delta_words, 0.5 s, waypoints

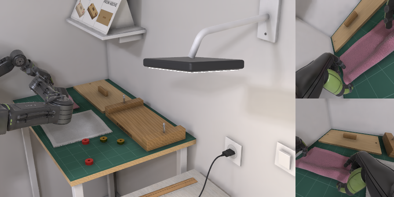R -446 760 1709, -31 82 49, 86 1 52, 31, tips 15 15 124, 15 78 125, 7 44 74, -10 40 66, -21 39 59. L -544 761 1863, -9 99 14, -85 -1 -53, 31, tips 15 -15 125, 15 -78 125, 6 -43 74, -10 -41 66, -21 -39 60. Base. Camera 805, -1 40 92, 100 3 0

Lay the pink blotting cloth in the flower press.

R down 24 tipaway 0 open 1t500500500i500501500m500500500r500500499l500500500 L down 24 open 1t500500500i500500500m499500500r500500500l500500500 B500500500
